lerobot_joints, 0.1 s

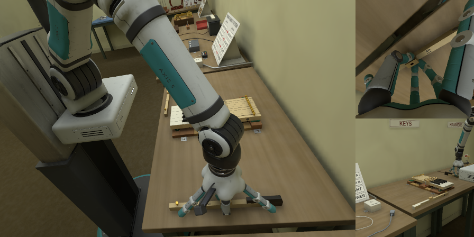R joints 34 35 112 0 33 -123, 460 -274 31, -1 0 -100, 2 100 0, 12, tips 0 -15 147, 113 -37 129, 7 11 148, -8 11 148, -113 -37 129. Torso joints 688. Base. Camera 426 -535 537, -12 78 -61, 98 1 -17
{"j1.pos": 34.4, "j2.pos": 35.0, "j3.pos": 112.3, "j4.pos": -0.1, "j5.pos": 33.1, "j6.pos": -123.4, "grip.pos": 8, "thumb_x.pos": 0.0, "thumb_y.pos": -15.3, "thumb_z.pos": 147.2, "index_x.pos": 112.8, "index_y.pos": -36.9, "index_z.pos": 129.2, "middle_x.pos": 7.4, "middle_y.pos": 11.0, "middle_z.pos": 147.6, "ring_x.pos": -7.9, "ring_y.pos": 11.2, "ring_z.pos": 147.7, "little_x.pos": -112.9, "little_y.pos": -36.8, "little_z.pos": 129.1, "t1.pos": 687.6, "forward.pos": 0.0, "left.pos": 0.0, "turn_left.pos": 0.0}

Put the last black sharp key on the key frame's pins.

{"j1.pos": 34.4, "j2.pos": 34.6, "j3.pos": 112.4, "j4.pos": -0.1, "j5.pos": 33.3, "j6.pos": -123.4, "grip.pos": 0, "thumb_x.pos": 0.0, "thumb_y.pos": 10.1, "thumb_z.pos": 130.3, "index_x.pos": 108.3, "index_y.pos": -35.4, "index_z.pos": 132.7, "middle_x.pos": -4.0, "middle_y.pos": -5.5, "middle_z.pos": 133.4, "ring_x.pos": 4.7, "ring_y.pos": -7.4, "ring_z.pos": 132.6, "little_x.pos": -108.4, "little_y.pos": -35.3, "little_z.pos": 132.6, "t1.pos": 687.6, "forward.pos": -0.1, "left.pos": -0.2, "turn_left.pos": 0.0}
